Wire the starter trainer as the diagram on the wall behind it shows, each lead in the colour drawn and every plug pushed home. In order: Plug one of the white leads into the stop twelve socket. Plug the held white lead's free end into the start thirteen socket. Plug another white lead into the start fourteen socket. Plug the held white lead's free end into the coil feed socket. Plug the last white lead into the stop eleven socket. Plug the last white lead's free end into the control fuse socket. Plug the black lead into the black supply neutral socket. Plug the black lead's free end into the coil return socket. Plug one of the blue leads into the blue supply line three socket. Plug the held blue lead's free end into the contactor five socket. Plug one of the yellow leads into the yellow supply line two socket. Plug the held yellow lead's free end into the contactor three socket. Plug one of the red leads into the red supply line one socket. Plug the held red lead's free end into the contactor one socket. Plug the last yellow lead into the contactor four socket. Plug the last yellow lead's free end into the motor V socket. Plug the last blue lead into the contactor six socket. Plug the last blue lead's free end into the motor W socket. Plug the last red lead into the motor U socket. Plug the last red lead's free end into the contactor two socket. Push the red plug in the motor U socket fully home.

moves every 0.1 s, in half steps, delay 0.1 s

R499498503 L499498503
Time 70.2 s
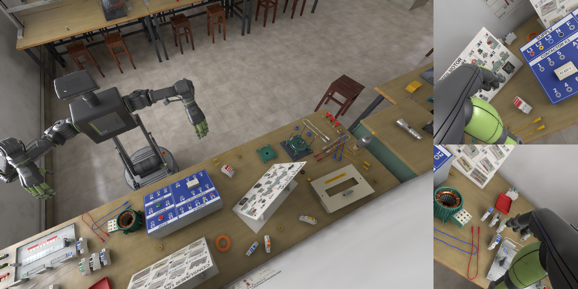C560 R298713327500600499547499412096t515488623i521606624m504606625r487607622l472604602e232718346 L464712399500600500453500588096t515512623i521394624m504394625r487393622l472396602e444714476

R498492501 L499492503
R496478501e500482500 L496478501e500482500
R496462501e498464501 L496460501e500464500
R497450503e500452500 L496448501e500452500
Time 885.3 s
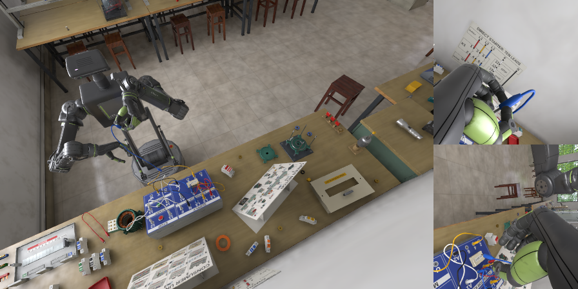C560 R378721363551581472548501588025t515527624i521566626m504567625r487567622l473569610e288727361 L402658362452524416413500550000t518462605i519442607m506455563r490457556l478459551e442709430

B502527500
B502518500
B501509500
hold
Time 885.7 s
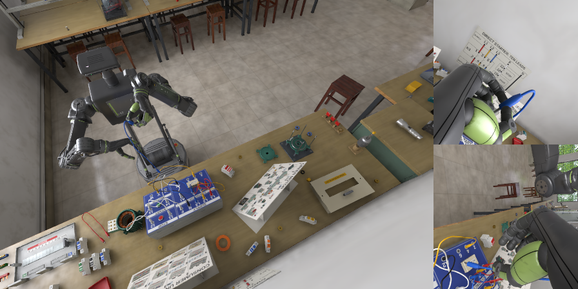C560 R386721366551581472548501588025t515527624i521566626m504567625r487567622l473569610e296727364 L410658365452524416413500550000t518462605i519442607m506455563r490457556l478459551e450709433

hold
hold
hold
hold
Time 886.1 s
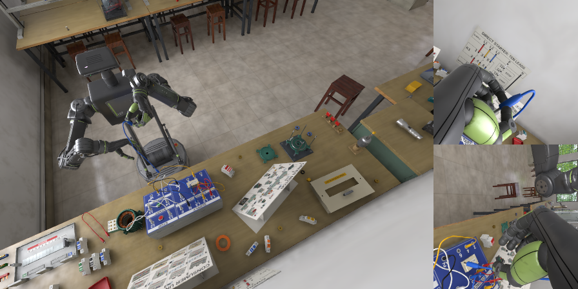C560 R385721366552581472548500588025t515527624i521566626m504567625r487567622l473569610e296727364 L408658364452524416413500550000t518462605i519442607m506455563r490457556l478459551e450709433

hold
hold
hold
hold
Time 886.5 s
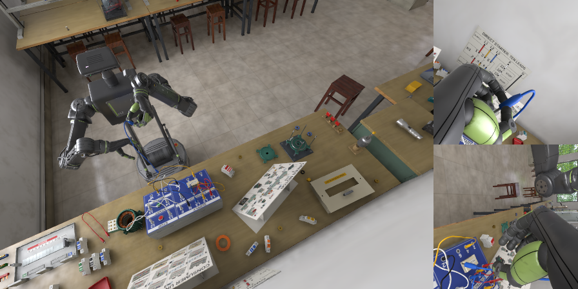C560 R386721366552581472548500588025t515527624i521566626m504567625r487567622l473569610e297727364 L409658364452524416413500550000t518462605i519442607m506455563r490457556l478459551e450709433

hold
hold
hold
hold
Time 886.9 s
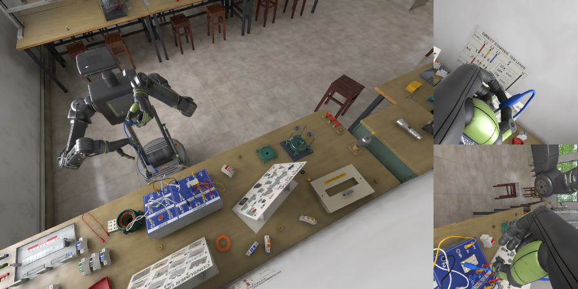C560 R386721366552581472548500588025t515527624i521566626m504567625r487567622l473569610e297727364 L409658364452524416413500550000t518462605i519442607m506455563r490457556l478459551e450709433

hold
hold
hold
R517540489498500494500
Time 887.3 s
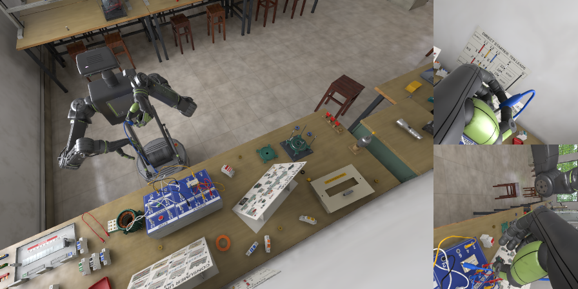C560 R386721366552581472548500588025t515527624i521566626m504567625r487567622l473569610e296727364 L409658364452524416413500550000t518462605i519442607m506455563r490457556l478459551e450709433

R538580477498500490500
R545598472498500488500
R545588472498502488500 Lt502492496i502510494
R542572476498502490500
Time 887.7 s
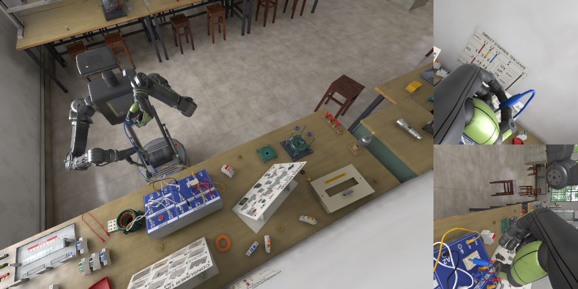C560 R395739360558576471548498588025t515527624i521566626m504567625r487567622l473569610e298740368 L409658364452524416413500550000t519462605i519442607m506455563r490457556l478459551e450709433

R541554478497500493500
R539538479498500494500
R536524482
R522510490
